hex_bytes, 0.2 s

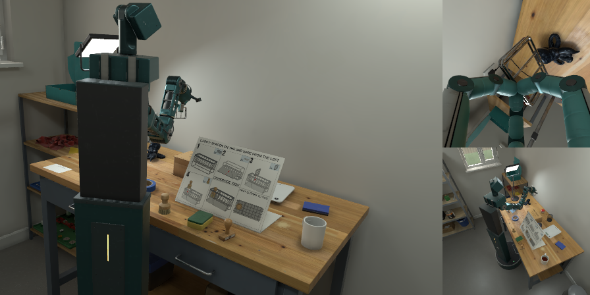R -199 388 2015, -18 76 62, -72 32 -61, 0, tips 0 -7 136, 8 5 137, -7 4 137. Base. Camera 704, 2 28 96, 100 -7 0

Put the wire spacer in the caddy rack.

798A3686375979070DFFF800800800800800800800800800800800800
